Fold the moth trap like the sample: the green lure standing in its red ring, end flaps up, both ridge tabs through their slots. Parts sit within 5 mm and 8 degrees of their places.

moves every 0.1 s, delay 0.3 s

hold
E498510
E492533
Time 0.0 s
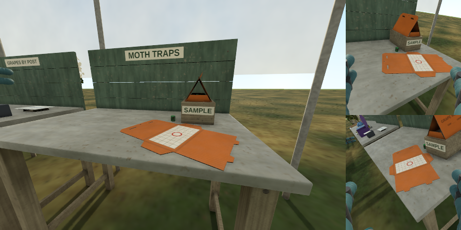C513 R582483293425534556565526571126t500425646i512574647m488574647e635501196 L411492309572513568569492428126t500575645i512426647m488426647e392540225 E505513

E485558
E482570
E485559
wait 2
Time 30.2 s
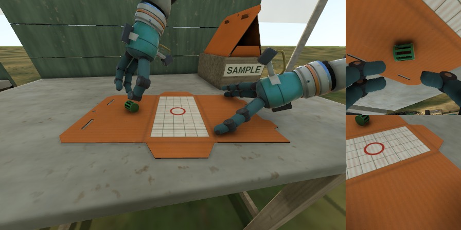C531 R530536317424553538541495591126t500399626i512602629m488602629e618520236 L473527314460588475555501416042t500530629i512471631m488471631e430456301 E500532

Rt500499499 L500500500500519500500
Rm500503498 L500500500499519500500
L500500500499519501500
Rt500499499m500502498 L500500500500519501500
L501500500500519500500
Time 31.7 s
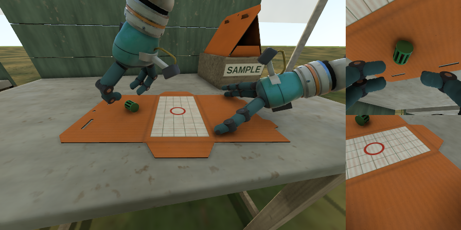C531 R530536317424553538541495591126t500398626i512602629m488602629e618520236 L473527315457587525450500413042t500530629i512471631m488471631e430447300 E500532

L499500501500504500500
L500500500
hold
hold
L502506500501501501500
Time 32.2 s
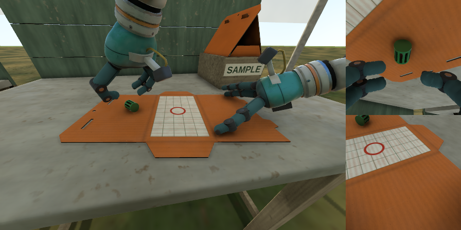C531 R530536317424553538541495591126t500398626i512602629m488602629e618520236 L473527315461586532436500423042t500530629i512471631m488471631e428445300 E500532

L503512500502501502500
L503516500502501502500
L503518500502501502500
L502515501
L500509500
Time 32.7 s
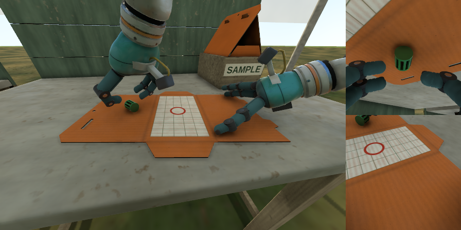C531 R530536317424553538541495591126t500398626i512602629m488602629e618520236 L474530315460585534435500424042t500530629i512471631m488471631e430447301 E500532

L499504500
hold
hold
L500502499t500496501i500504501m500504500
Rm500503498 Lt500495501m500505500
L500502499499501501500t500496500i500505500m500505500
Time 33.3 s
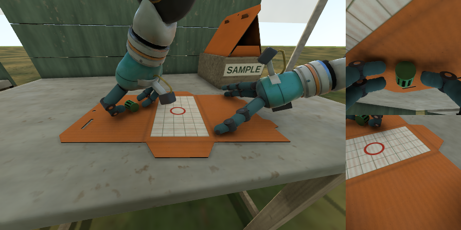C531 R530536317424553538541495591126t500398626i512602629m488602629e618520236 L474535315459584536435501424041t500530629i512471630m488471631e433451302 E500532

L499502499t500502500i500500501m500501500
Rm500499500 Lt500500499i500502500m500501500
Lt500497499i500503500m500502499
Rm500498500 Lt500495498i500505499m500504498
Rm500499500
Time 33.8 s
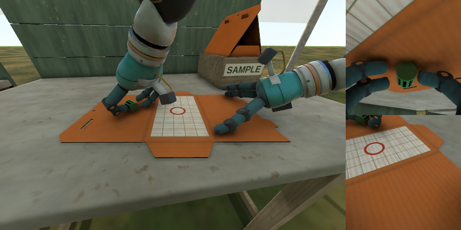C531 R530536317424553537541495591126t500399626i512602629m488605627e618520236 L474535316459584536434501424035t500527630i512473630m488475631e433451302 E500532

Lt500497499i500504499m500503499
Li500503500m500502500
Rm500503497 Lt500500501i500501501m500501501
Lt500498500i500502501m500502501
Lt500497500i500503501m500503500
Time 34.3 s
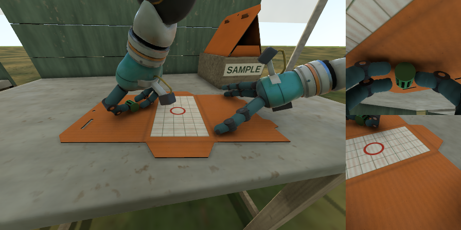C531 R530536317424553538541494591126t500398626i512602629m488601630e618520236 L474536315459584536434500425026t500522628i512478629m488479629e433451302 E500532

Rm500504497 Lt500497499i500504500
Rt500499500 Lt500497499i500504500m500503499
Rm500503497 Lt500497499
Li500503500
Lm500503499
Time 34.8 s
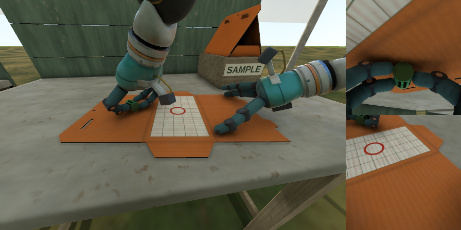C531 R530536317424553538541495591126t500398626i512602629m488603628e618520236 L474536315459584536434500425020t500519628i512481629m488482629e433451302 E500532

Lt500497500i500503500
Rm500502498
Lt500497499m500504499
Rt500501500 Li500504500
Rt500501499 L500497500499499499500
L500492500498498497500t500496499m500504499
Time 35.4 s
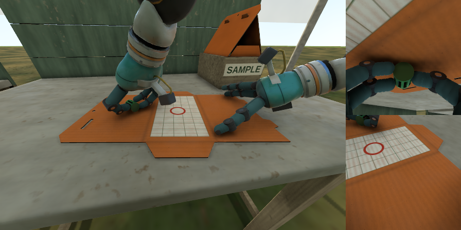C531 R530536317424553538541495591126t500398626i512602629m488602628e618520236 L474535315459584536434500425019t500518628i512482629m488483629e433451302 E500532

L500487501497496495500t500497499i500503499
L502484500496494492500i500502499m500503499
Rt500499499 L505487500497492488500
Rm500501499 L507492501498492486500
Rt500498499 L508496501498491485500
